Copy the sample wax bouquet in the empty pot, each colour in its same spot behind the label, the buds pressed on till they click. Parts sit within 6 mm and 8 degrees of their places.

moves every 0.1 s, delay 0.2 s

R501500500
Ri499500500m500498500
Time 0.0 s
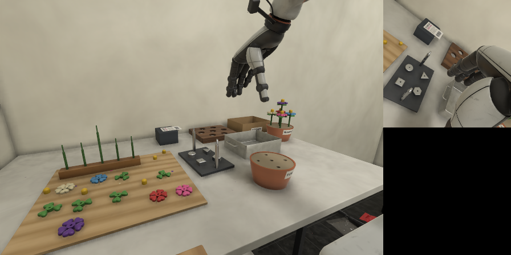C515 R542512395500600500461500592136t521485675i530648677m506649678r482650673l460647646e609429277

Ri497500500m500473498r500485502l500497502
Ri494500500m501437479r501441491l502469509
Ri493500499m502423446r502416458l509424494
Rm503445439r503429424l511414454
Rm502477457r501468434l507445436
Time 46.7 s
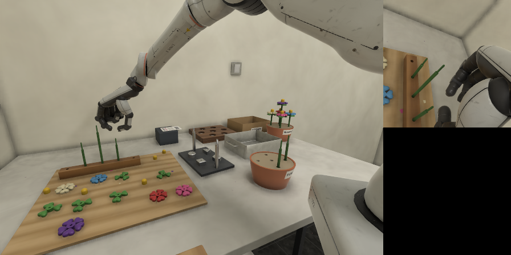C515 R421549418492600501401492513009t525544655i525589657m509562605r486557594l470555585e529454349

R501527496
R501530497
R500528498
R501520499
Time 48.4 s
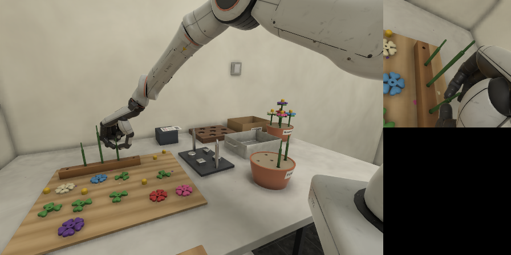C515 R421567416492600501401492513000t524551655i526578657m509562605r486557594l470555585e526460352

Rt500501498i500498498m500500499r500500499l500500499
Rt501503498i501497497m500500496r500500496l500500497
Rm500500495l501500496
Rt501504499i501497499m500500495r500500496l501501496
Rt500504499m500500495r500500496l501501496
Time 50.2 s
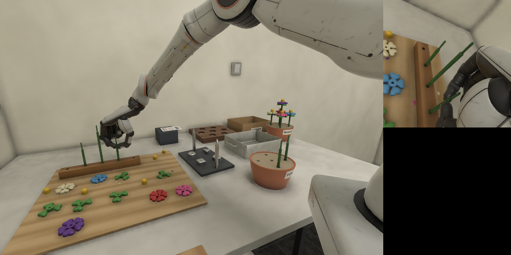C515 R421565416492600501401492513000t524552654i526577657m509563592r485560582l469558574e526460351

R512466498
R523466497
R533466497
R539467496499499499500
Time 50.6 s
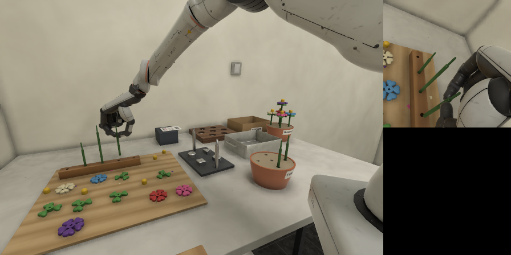C515 R424552416492600502401492513000t524552654i526577657m509563592r485560582l469558574e530453349

R542468495
R543469494499499499500
R545471494
R547473494
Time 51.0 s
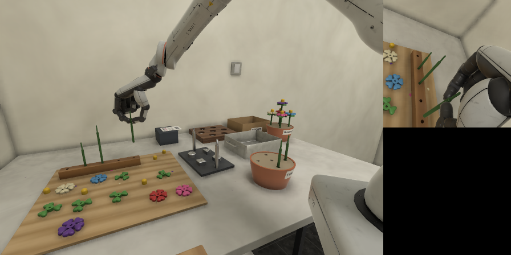C515 R441538414492600502401491513000t524552654i526577657m509563592r485560582l469558574e541439343

R549477494
R550482494499499498500
R551486494
R552489494
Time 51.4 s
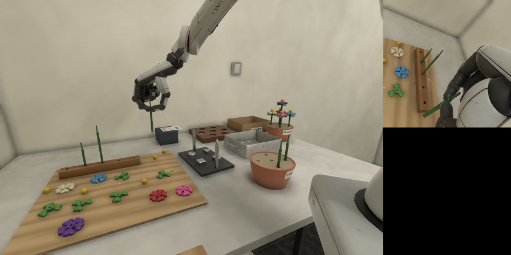C515 R462528413491600502401491512000t524552654i526577657m509563592r485560582l469558574e554428335

R553492494499499499500
R553495494
R553498494
R554500494498499498500
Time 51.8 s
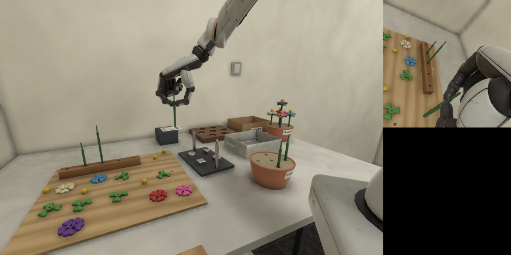C515 R484523411491600502401491511000t524552654i526577657m509563592r485560582l469558574e565421328

R553500493
R553500494
R553501494499499498500
R553502494
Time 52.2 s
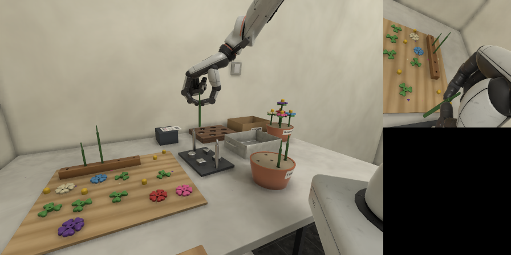C515 R508523409491600502401491511000t524552654i526577657m509563592r485560582l469558574e573418321

R553505494499499499500
R553508494
R551511494
R550514494498499498500
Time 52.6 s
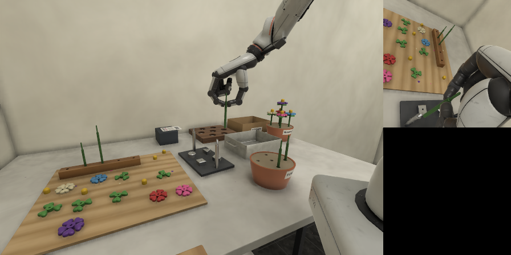C515 R531524407491600502401491510000t524552654i526577657m509563592r485560582l469558574e579416317

R550519494
R548522495499499498500
R543524495
R536523495
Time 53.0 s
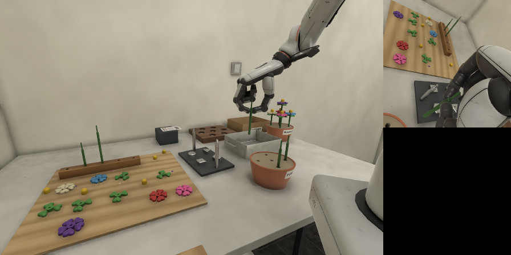C515 R553531405491600501401491509000t524552654i526577657m509563592r485560582l469558574e583417319

R526518496
R515511498
R506505499
hold
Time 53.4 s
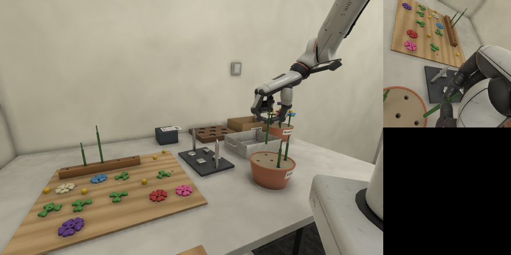C515 R567540404491600501401491509000t524552654i526577657m509563592r485560582l469558574e587418324

hold
hold
hold
hold
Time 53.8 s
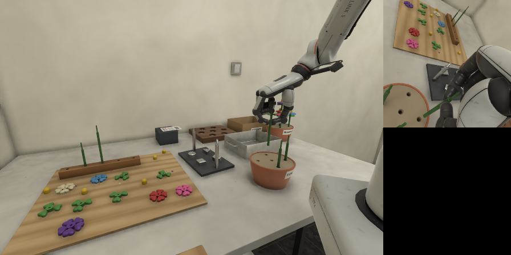C515 R568541404493600501401493509000t524552654i526577657m509563592r485560582l469558574e588419325

R499500500
hold
hold
R500500499
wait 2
R499504499500499501500
R499509499501499501500
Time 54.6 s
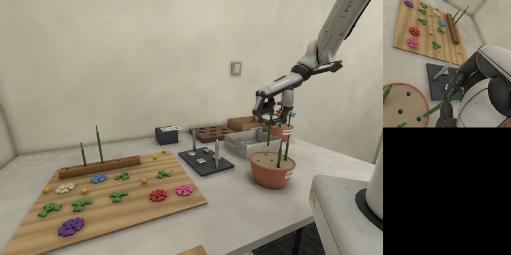C515 R568541404493600501401493509000t524552654i526577657m509563592r485560582l469558574e588419325

R500515499501500501500
R500517499
R500515499
R499510499
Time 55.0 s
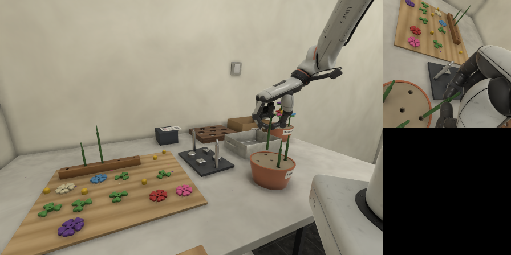C515 R568546404491600501401491508000t524552654i526577657m509563592r485560582l469558574e589420327

R499507499501500501500
R500506500
R500504500
hold
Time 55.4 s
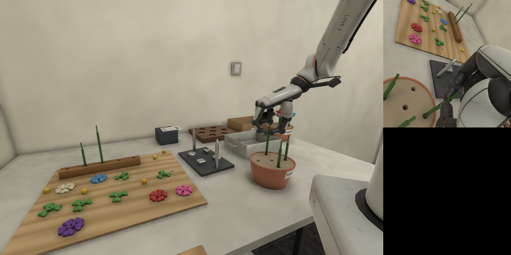C515 R567551404490600501401490508000t524552654i526577657m509563592r485560582l469558574e590421331

hold
hold
R500503499
R500507499
R500512499
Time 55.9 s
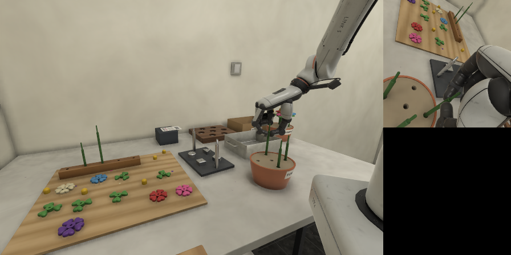C515 R567551404490599502401490508000t524552654i526577657m509563592r485560582l469558574e590421332

R499514499
R499512499
R500507499t501503499i500498499
R500503499t500501500i500499500
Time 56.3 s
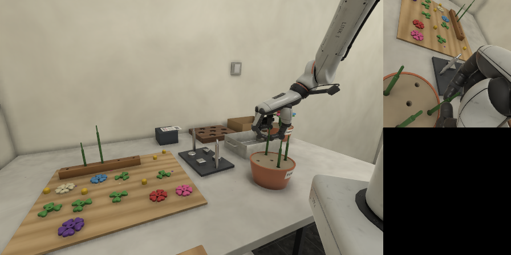C515 R567556404490599501401490508000t524552654i526577657m509563592r485560582l469558574e591423335

Rt500499500i500501500
Rt500498500i500501500
Rt500498500i500502500
Rt500497500i500502500
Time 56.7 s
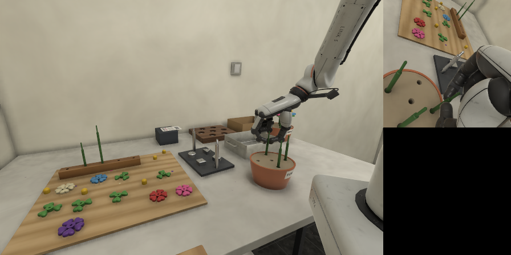C515 R567558404490599502401490508000t524551655i526578657m509563592r485560582l469558574e591424336

Rt500495500i499507500m500500502r500499502l500499502
Rt501494500i499509500m500501505r500500504l500500504
Rt501497500m499500509r500499505l500499505
Rt500499500m499500508r500500505l500500504
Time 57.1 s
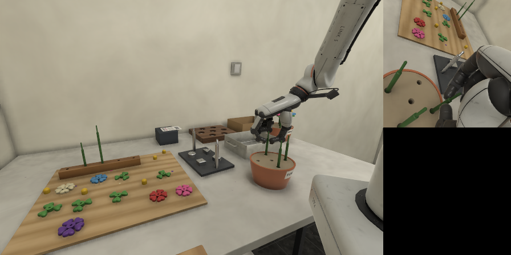C515 R567558404490599502401490508002t524548655i526581657m509563592r485559582l469558574e591424336

Rm500498505r500501505
Ri500500499m500499505r500500503l501500502
Rm500500503r500500503l501500502
Rm500500503l501500502
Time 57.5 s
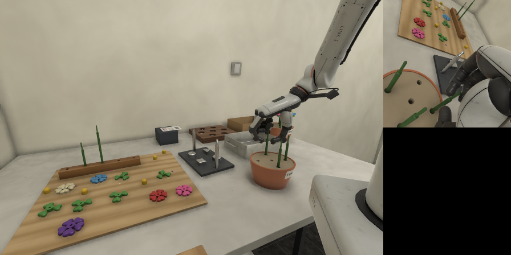C515 R567558404490599502401490508009t524545655i525589657m509562601r486559589l468558580e591424336

Rr500499502l500500502
Rl500499502
Rr500499501
Rr500499501l501499501
R499494499r500499501l501499501
R499485499
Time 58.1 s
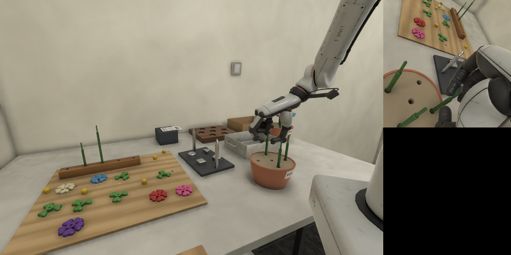C515 R567558404490599502401490508009t524545655i525589656m509561605r486558593l469556584e591424336

R500473499
R500464499
R498456500499501499500
R495453499
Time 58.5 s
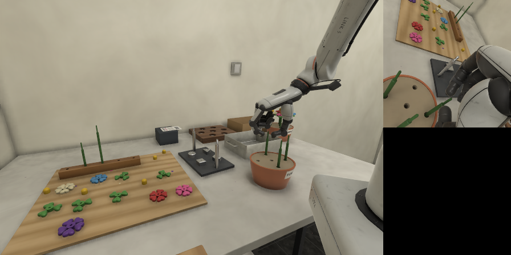C515 R567550404490599502401490508009t524545655i525589656m509561605r486557594l469556584e590422332

R491450498499501500500
R487451497499502500500
R476457492499502500500
R464467488499502500500
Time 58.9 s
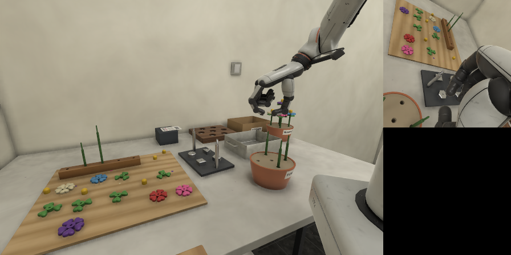C515 R565529404491600502401491510009t524545655i525589656m509561605r486557594l469556584e586417319

R456477484500502500500
R452486482
R450492481500501501500
R449496481500502501500
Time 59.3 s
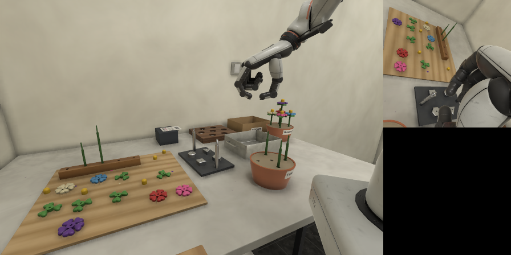C515 R549516398492600502401492513009t524545655i525589656m509561605r486557594l469556584e582414305

R450498481500502501500
R449499481
R450499482500501502500
R449499483500502502500
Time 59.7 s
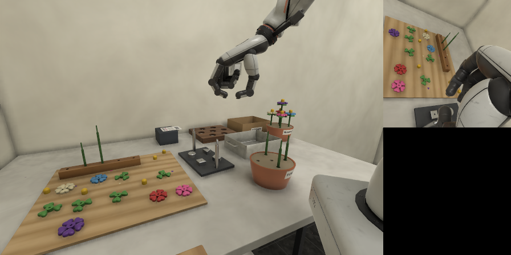C515 R527515389493600501401493515009t524545655i525589656m509561605r486557594l469556584e582414295

R449500486
R448500488501501502500
R447500491501502502500
R447500494
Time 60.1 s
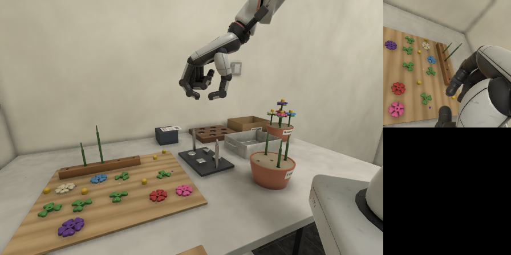C515 R505515381494600501402494517009t524545655i525589656m509561605r486557594l469556584e583414294

R447499497501501502500
R446499500501501502500
R446499503
R447500507500501502500
